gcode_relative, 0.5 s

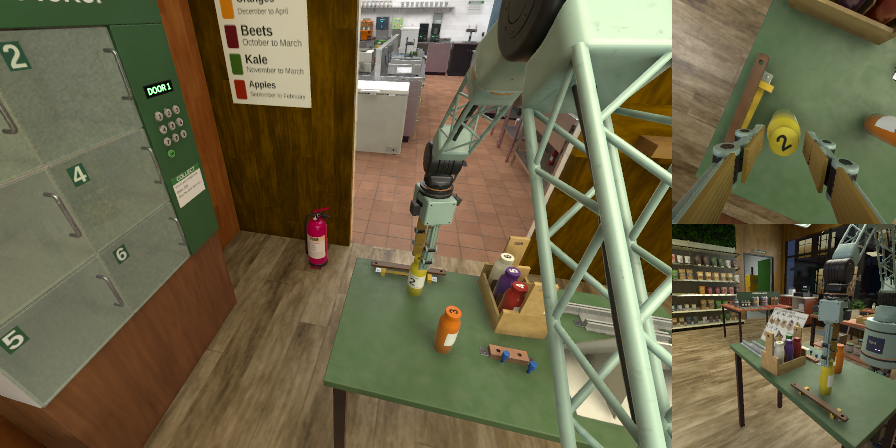R 850 139 167, 0 0 -100, -95 -32 0, 58. Base. Camera 65 231 814, 79 20 -57, 24 -97 0

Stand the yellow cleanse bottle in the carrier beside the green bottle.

G91 G1 X0.0 Y0.0 Z3.0 A0.0 B0.0 C0.5 S29.4
